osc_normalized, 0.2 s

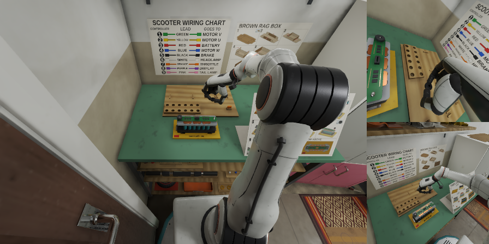R 655 -50 90, 2 0 -100, 69 72 1, 8, tips 24 45 154, 25 86 156, 9 64 89, -14 61 79, -31 60 72. Base. Camera 20 152 635, 66 -3 -75, -5 -100 0

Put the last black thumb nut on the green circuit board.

[-0.184, 0.034, 0.048, 0.011, -0.007, 0.348, 1.00, 0.000, 0.000, 0.000, 0.000, 0.000, 0.000, 0.000, 0.000, 0.000, 0.000, 0.000, 0.000, 0.000, 0.000, 0.000, 0.000, 0.000, 0.000]
